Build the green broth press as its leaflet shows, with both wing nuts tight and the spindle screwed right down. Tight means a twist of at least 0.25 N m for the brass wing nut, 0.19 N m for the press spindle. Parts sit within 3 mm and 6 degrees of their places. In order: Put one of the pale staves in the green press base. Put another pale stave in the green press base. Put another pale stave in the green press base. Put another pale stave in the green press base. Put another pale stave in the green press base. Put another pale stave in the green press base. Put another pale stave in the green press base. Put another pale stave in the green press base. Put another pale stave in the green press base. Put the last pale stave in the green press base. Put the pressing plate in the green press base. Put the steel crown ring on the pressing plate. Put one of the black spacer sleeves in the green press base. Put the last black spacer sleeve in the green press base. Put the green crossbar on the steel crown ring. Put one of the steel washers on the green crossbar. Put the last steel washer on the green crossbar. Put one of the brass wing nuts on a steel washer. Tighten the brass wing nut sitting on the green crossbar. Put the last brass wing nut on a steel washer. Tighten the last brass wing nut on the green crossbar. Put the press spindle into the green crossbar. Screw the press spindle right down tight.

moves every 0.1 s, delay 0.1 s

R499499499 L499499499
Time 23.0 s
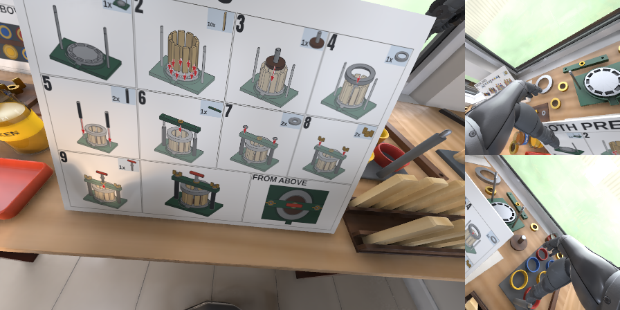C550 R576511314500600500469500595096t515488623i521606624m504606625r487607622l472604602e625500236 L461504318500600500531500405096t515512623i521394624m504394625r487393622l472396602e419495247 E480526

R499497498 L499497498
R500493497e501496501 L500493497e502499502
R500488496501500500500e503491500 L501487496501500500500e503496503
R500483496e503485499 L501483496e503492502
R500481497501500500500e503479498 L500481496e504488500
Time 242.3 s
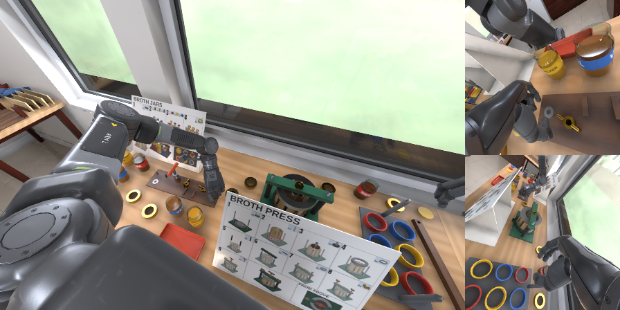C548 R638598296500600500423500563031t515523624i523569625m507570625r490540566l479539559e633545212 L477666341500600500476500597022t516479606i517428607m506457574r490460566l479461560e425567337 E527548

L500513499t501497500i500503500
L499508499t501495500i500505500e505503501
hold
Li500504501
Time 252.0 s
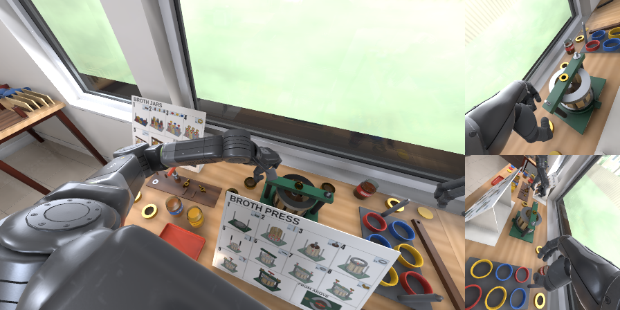C548 R638598297500600500423500563031t515523624i523569625m507570625r490540566l479539559e633545212 L522619336508600499429505430022t516479606i517428608m506456574r490460566l478461560e421593326 E527548

L430502513499463501500
L429503514499462501500e457483482
L429503514500462501500e459479482
L431504514499463501500e463477482
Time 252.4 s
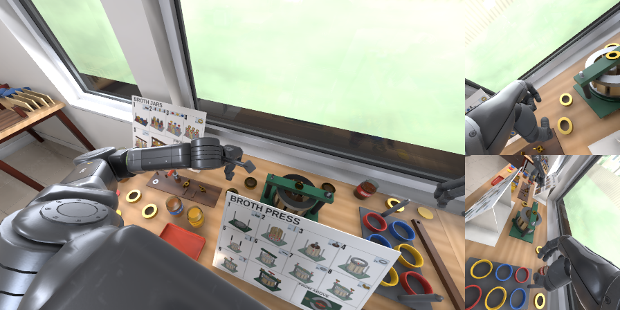C548 R638598297500600500423500563031t515523624i523569625m507570625r490540566l479539559e633545212 L495619342508600503473505404022t516479606i517428608m506456574r490460566l478461560e404586318 E527548

L430507513499462501500e466476480
L432511513498462501500e470474482
L432515513498462501500
L433519513497462501500
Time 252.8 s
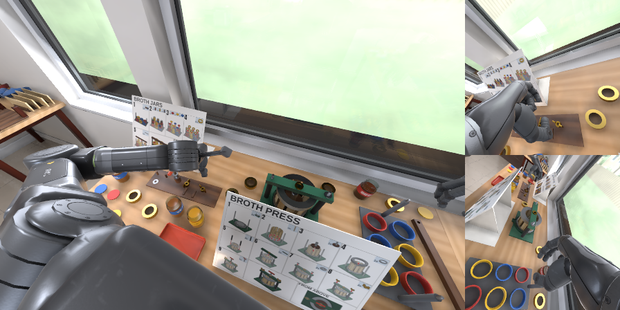C548 R638598297500600500423500563031t515523624i523569625m507570625r490540566l479539559e633545212 L468622347506600506524504403022t516479606i517428608m506456574r490460566l478461560e391576311 E527548

L434521513497462501500
L435524513497463501500
L434525513497462501500
L434525512497462501500
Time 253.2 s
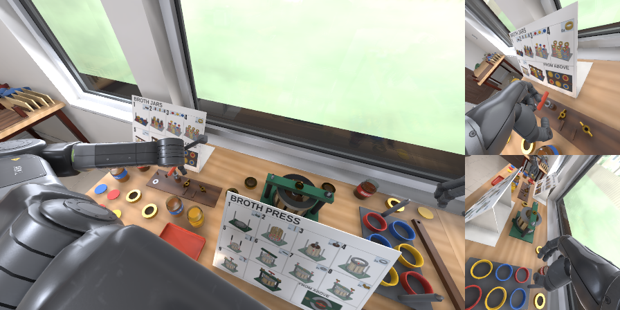C548 R638598297500600500423500563031t515523624i523569625m507570625r490540566l479539559e633545212 L442631353503600504568501427022t516479606i517428608m506456574r490460566l478461560e385566306 E527548

L435524512497462501500
L438526512498465501500
L445529510498469501500
L458533508498475501500
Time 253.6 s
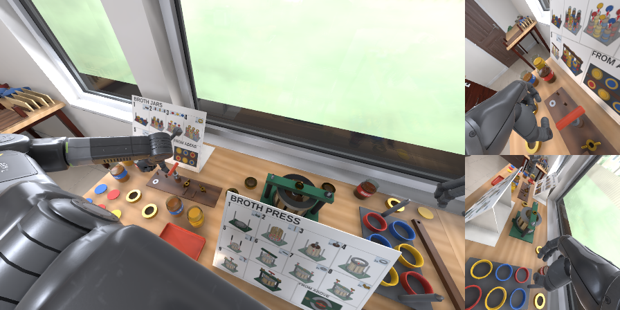C548 R638598297500600500423500563031t515523624i523569625m507570625r490540566l479539559e633545212 L417641357501600502595499468022t516479606i517428608m506456574r490460566l478461560e383563304 E527548

L472537505499483501500
L485540502499491501500
L494538500
L499531499500499500500
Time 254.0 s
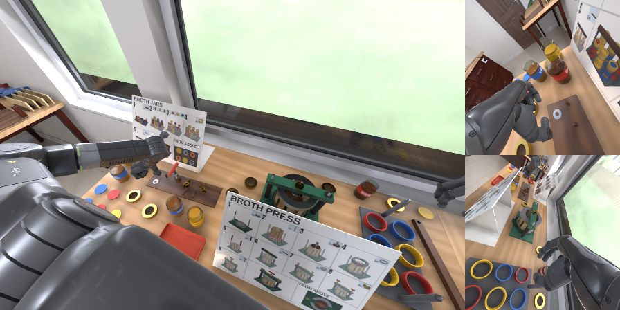C548 R638598297500600500423500563031t515523624i523569625m507570625r490540566l479539559e634545212 L407656359500600499599500489022t516479606i517428608m506456574r490460566l478461560e386573304 E527548

L501521500501500500500
L501511500
hold
hold
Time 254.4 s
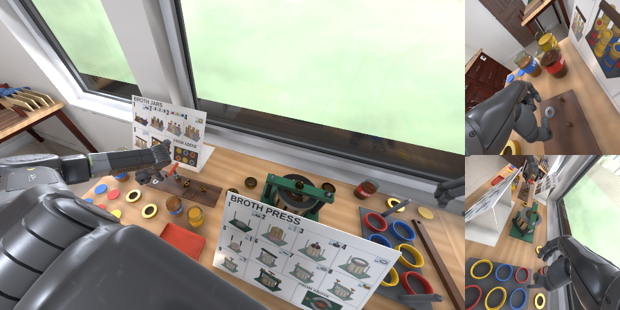C548 R638598297500600500423500563031t515523624i523569625m507570625r490540566l479539559e633545212 L407664359500600500599500489022t516479606i517428608m506456574r490460566l478461560e387578304 E527548

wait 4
L501499500
hold
hold
hold
L500506500
L499512501e504506502
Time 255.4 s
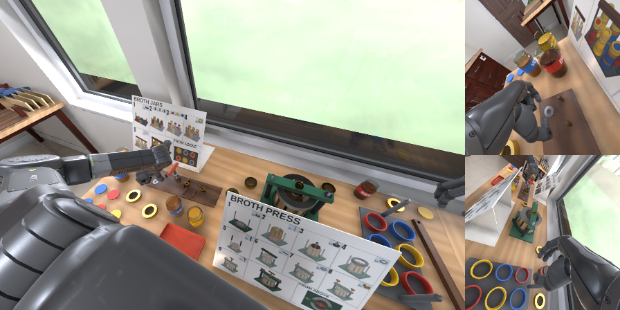C548 R638598297500600500423500563031t515523624i523569625m507570625r490540566l479539559e633545212 L407665359500600500599500489022t516479606i517428608m506456574r490460566l478461560e388578304 E527548

L500515500
L500512500t501497500i501503500
L500507499t501495500i501505500
Li501505500
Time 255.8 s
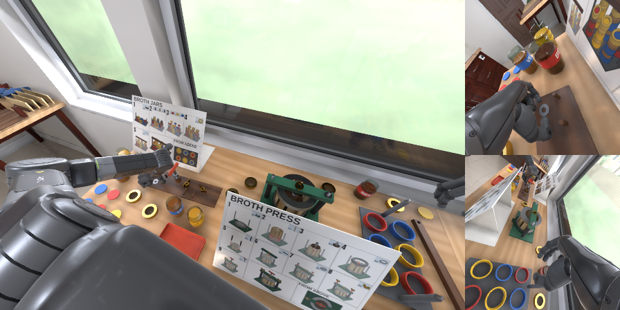C548 R638598297500600500423500563031t515523624i523569625m507570625r490540566l479539559e633545212 L407670359500600500599500489018t517476606i517431608m506456574r490460566l478461560e389581305 E527548

Li500505500
L501500500t500498500i500505500
Lt500498500i500505500
Lt500497500i500505500
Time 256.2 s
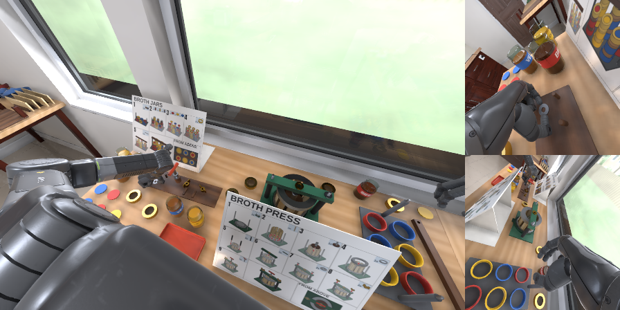C548 R638598297500600500423500563031t515523624i523569625m507570625r490540566l479539559e633545212 L407670359500600500599500489012t517473606i518436608m506456574r490460566l478461560e389581305 E527548

Lt500501500i500501500
Lt500498498i500503498m500500499r500500498l501499498
Li501503498m500500497r500500497
L500498500t501495499i501504499l501499497
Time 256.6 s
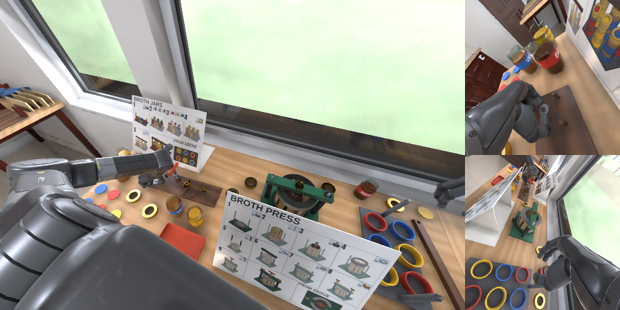C548 R638598297500600500423500563031t515523624i523569625m507570625r490540566l479539559e633545212 L407670359500600500599500489012t517473606i518437607m506456572r490460564l479460558e389582305 E527548

L500489500m500500497r500500497
L499476500m500500497r500500497l500500498
L499458500t500497498m500500497l500500498
L500446499m500500497r500500497l500500498
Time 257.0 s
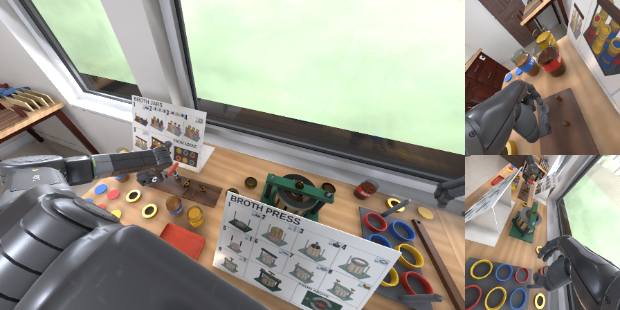C548 R638598297500600500423500563031t515523624i523569625m507570625r490540566l479539559e633545212 L407662359500600500599500489011t518472607i518437609m506456568r490460561l479460555e387576305 E527548

L505441499500502500500
L512445498499505500500i501505497m500500497r500499498l500499498
L526456496499510500500
L541467494499515500500
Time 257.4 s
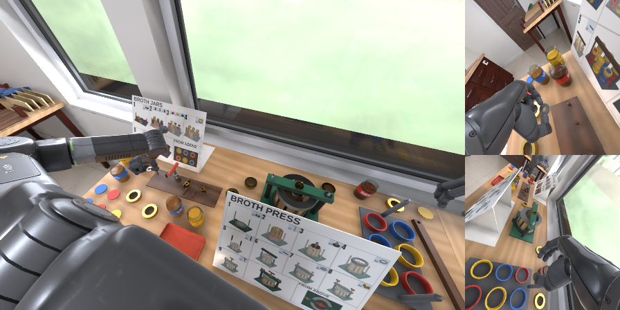C548 R638598297500600500423500563031t515523624i523569625m507570625r490540566l479539559e633545212 L412641359500600500598500483011t518472607i518436608m506456565r490459558l478459553e383564305 E527548

L556479492500520500500m500499499r500499499l500500499
L566487491500524500500
L573491490500526500500e524540517
L574492489500527500500e531540520
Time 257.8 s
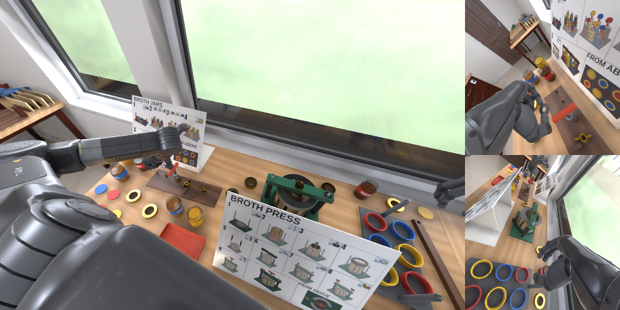C548 R638598297500600500423500563031t515523624i523569625m507570625r490540566l479539559e633545212 L436634355500600500589500454011t518472607i518436608m506455564r490458558l478459552e389575309 E527548

L574491489500527500500
L572491489500527499500e540528524
L572491490500527499500e542514530
L572491490500527499500e545504533
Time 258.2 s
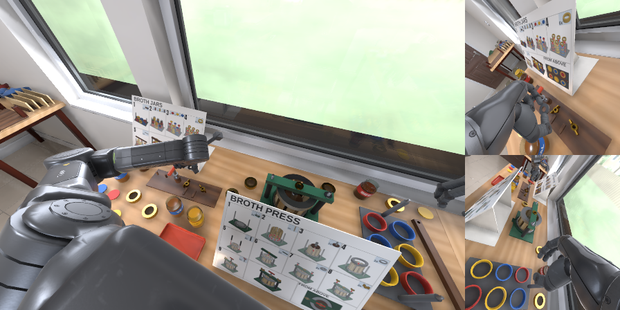C548 R638598297500600500423500563031t515523624i523569625m507570625r490540566l479539559e633545212 L465631351500600500566500425011t518472607i518436608m506455564r490458558l478459552e404586319 E527548

L571491490500526500500e548502532
L571491489500526500500e551506526
L571491489500526499500e552507521
L572491489499527499500e553506517
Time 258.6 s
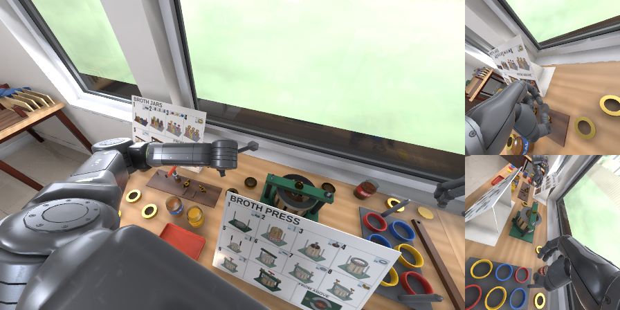C548 R638598297500600500423500563031t515523624i523569625m507570625r490540566l479539559e633545212 L493628347499600500535500407011t518472607i518436608m506455564r490458558l478459552e424588330 E527548

L571490489500527499500e552502515
L570490489500526499500
L570491489500526499500
L567492489500525499500
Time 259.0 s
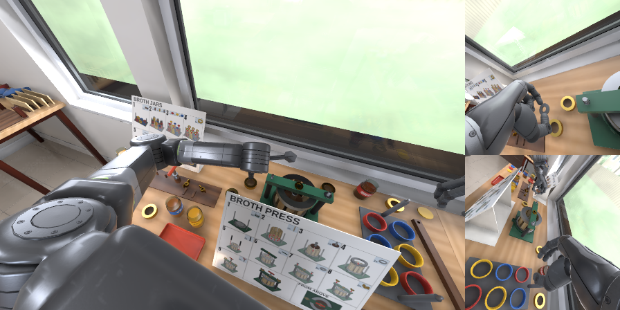C548 R638598297500600500423500563031t515523624i524569625m507570625r490540566l479539559e633545212 L521624343499600500500500400011t518472607i518436608m506455564r490458558l478459552e445588335 E527548

L550498492500520499500
L529505495500512499500e518498501
L510507498
hold
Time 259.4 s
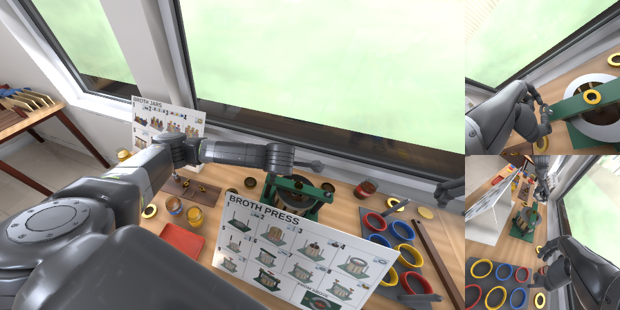C548 R637598297500600500423500563031t515523624i523569625m507570625r490540566l479539559e632545212 L536625341499600500480500402011t518472607i518436608m506455564r490458558l478459552e454588335 E527548

L499500500500500499500
hold
hold
L498500499501500499500
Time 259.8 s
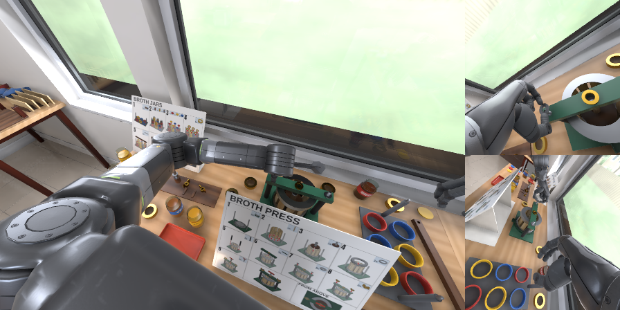C548 R638598296500600500423500563031t515523624i523569625m507570625r490540566l479539559e633545212 L536625341500600500480500402011t518472607i518436608m506455564r490458558l478459552e455588335 E527548

L497501498502500499500
L496502498503500499500
L497504499
L498505500
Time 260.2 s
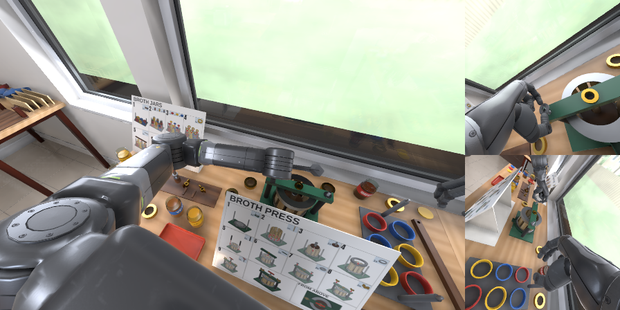C548 R637598297500600500423500563031t515523624i523569625m507570625r490540566l479539559e633545212 L536626341501600503480503402011t518472607i518436608m506455564r490458558l478459552e454589335 E527548

L498505500
L498506500
L499498500
hold
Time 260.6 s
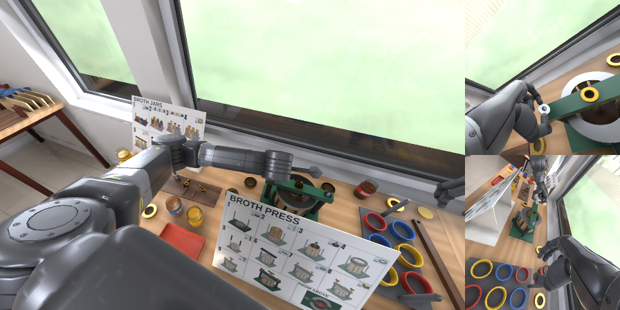C548 R638598297500600500423500563031t515523624i523569625m507570625r490540566l479539559e633545212 L536628341501600503480503402011t518472607i518436608m506455564r490458558l478459552e454589335 E527548

hold
hold
hold
hold
